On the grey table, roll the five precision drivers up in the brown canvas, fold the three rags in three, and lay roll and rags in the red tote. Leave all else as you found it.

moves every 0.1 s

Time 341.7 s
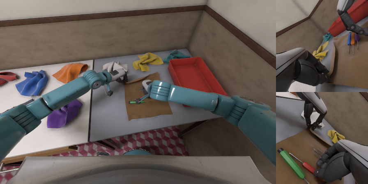C558 R514631327500600502479498598009t515535624i521558625m504559625e591585282 L482633353523594526438534430000t516460625i523447626m504451626e406587273 E500557

R500501498t500497500
R501502497500498500500t500495500i500504500m500504500
R500503497500498500500t500498500i500502500m500501500
R500504498500498500500t500496500i500504500m500503500
R500504499
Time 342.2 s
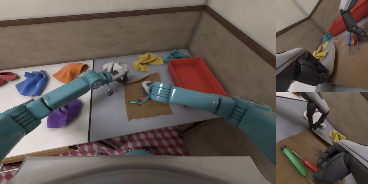C558 R514632326500600502476498597019t515530624i521564626m504564625e591585282 L482633353523594526438534430000t516460625i523447626m504451626e406587273 E500557

R501505499
R501506500
R500506500
R500506500
R500505500
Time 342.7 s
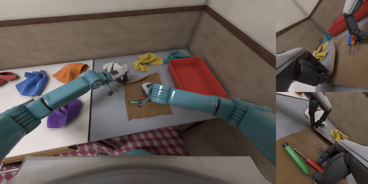C558 R514635326500600502476498597023t515528624i521566626m504566625e592586281 L482633353523594526438534430000t516460625i523447626m504451626e406587273 E500557

R500504500
hold
hold
Rt500503500i500497500m500497500
Rt501504499i499496499m500499500
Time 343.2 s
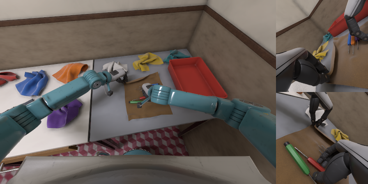C558 R514636326500600502476498597022t515528624i521566626m504565625e591587280 L482633353523594526438534430000t516460625i523447626m504451626e406587273 E500557

Rt500503500i500497500m500498500
Rt500503499i500497499
Rt500506499i500496499m500498499
Rt500503500i500497500m500496500
Rt500501500i500499500m500499500
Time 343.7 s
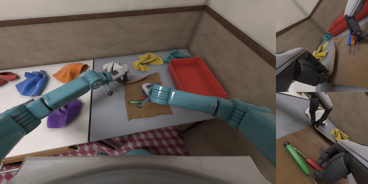C558 R514636326500600502476498597012t515534624i521561625m504562625e591587280 L482633353523594526438534430000t516460625i523447626m504451626e406587273 E500557

Rt500502499i500497499
hold
Rt501505499i500496499m500498499
hold
hold
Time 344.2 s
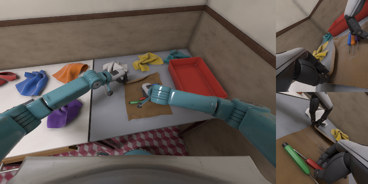C558 R514636326500600502476498597010t515535623i521559625m504561625e591587280 L482633353523594526438534430000t516460625i523447626m504451626e406587273 E500557

Rm500499500
hold
hold
Rm500498500
R500500500
R500497500
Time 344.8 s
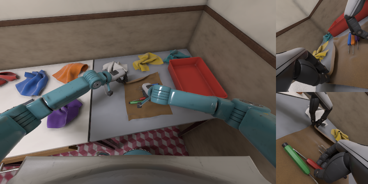C558 R514636326500600502476498597010t515535624i521559625m504561625e591587280 L482633353523594526438534430000t516460625i523447626m504451626e406587273 E500557

R500494500
R500491501i499496499
R500491501
R500491501
R500492501t500505499
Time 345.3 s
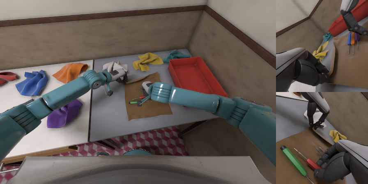C558 R514632326500600502476498597009t515535624i521558625m504560625e592586281 L482633353523594526438534430000t516460625i523447626m504451626e406587273 E500557

R500495500
R499498500
hold
Rm500498499
Ri500496499
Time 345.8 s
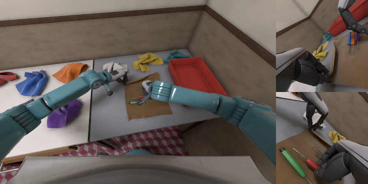C558 R514631326500600502476498597009t515535624i521558625m504560625e592585282 L482633353523594526438534430000t516460625i523447626m504451626e406587273 E500557

R499499502
R497498504500501500500
R495498507
R493498509500502499500
R493498510
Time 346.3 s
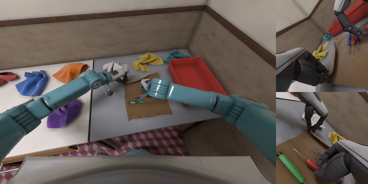C558 R512630329500600502478498597008t515535624i521558625m504559625e589585283 L482633353523594526438534430000t516460625i523447626m504451626e406587273 E500557

R492497511501502499500
R492498512501503498500
R492499512500503498500e486496509
R492500513500503498500
R492501514501503498500
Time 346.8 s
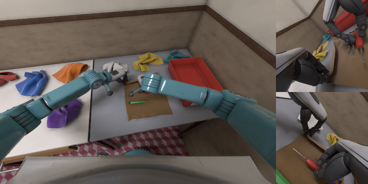C558 R508629335504600502482499598008t515535624i521558625m504559625e581584287 L482633353523594526438534430000t516460625i523447626m504451626e406587273 E500557

R491501514501503498500
R492502515501502497500
R493503514501502497500
R494504510500502498500
R496505505
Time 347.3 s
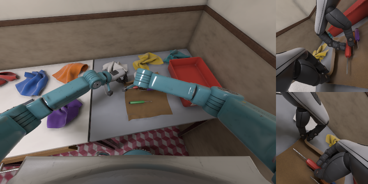C558 R505631342508600503486498599008t515535624i521558625m504559625e573583290 L482633353523594526438534430000t516460625i523447626m504451626e406587273 E500557

R498507502
R500508500
R500508500
hold
R500502500t500504499
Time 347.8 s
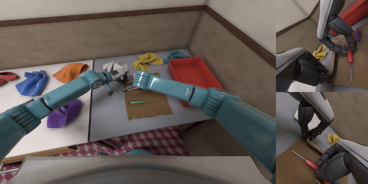C558 R504634343508600503487499599006t515537624i521557625m504559624e572584289 L482633353523594526438534430000t516460625i523447626m504451626e406587273 E500557

hold
hold
hold
hold
Rt500503499i500498500
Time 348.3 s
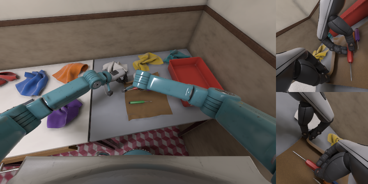C558 R504634343508600503487498599006t515537623i521557625m504559624e572584289 L482633353523594526438534430000t516460625i523447626m504451626e406587273 E500557

Rt500501500i500499500
Rt500499500i500501500m500501500
Rt500498500m500502500
Rt500498500i500502500m500502500
Rm500502500
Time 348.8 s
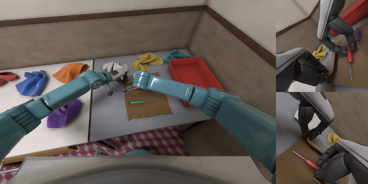C558 R504634343508600503487499599010t515535624i521559625m504561624e572584289 L482633353523594526438534430000t516460625i523447626m504451626e406587273 E500557

Rt500498500i500502500m500502500
Rt500496500i500504500m500502500
Rt500496500m500502500
hold
Rt501497500i500503500m500502500
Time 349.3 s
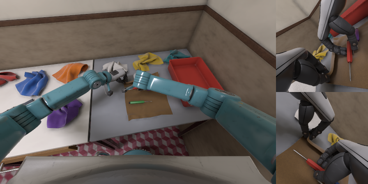C558 R504634343508600503487499599017t514531624i521563625m504563625e572584289 L482633353523594526438534430000t516460625i523447626m504451626e406587273 E500557

R500497500
R500494500t500497501m500502501
R500491499t500498501i500502501m500502501
R501489498500500501500
R501489495i500501500
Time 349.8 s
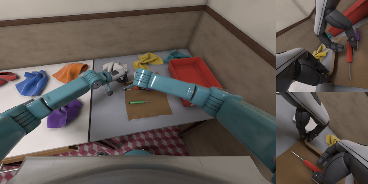C558 R504630342507600503487498599024t515528624i521566626m504566625e573583290 L482633353523594526438534430000t516460625i523447626m504451626e406587273 E500557

R501491492500500502500
R499494486499501502500e505500499
R498497480499502502500t500499500i500501500m500501500e503502498
R496498475499503501500
R495499472499503501500
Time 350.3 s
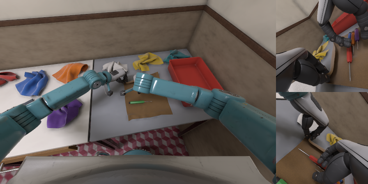C558 R503628332504600502490499599025t515527625i521567625m504567625e575584288 L482633353523594526438534430000t516460625i523447626m504451626e405587273 E500557

R494499472499502501500
R495500473499502501500
R497503477
R498506481
R499507485
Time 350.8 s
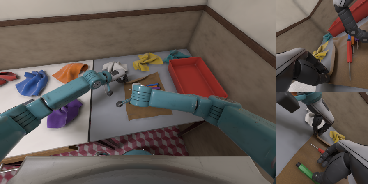C558 R501629320503600501492500600025t515527625i521567625m504567625e574589285 L482633353523594526438534430000t516460625i523447626m504451626e406587273 E500557

R498507489
R499505495
hold
hold
hold
R500504499e501498502
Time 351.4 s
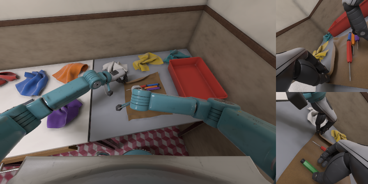C558 R501631318503600501492500600025t515527625i521567625m504567625e574590283 L482633353523594526438534430000t516460625i523447626m504451626e406587273 E500557

R500507499500499500500t500501500m500499500e502499500
R501509499
R501509499
R500509499500499500500i500499500
R500508499
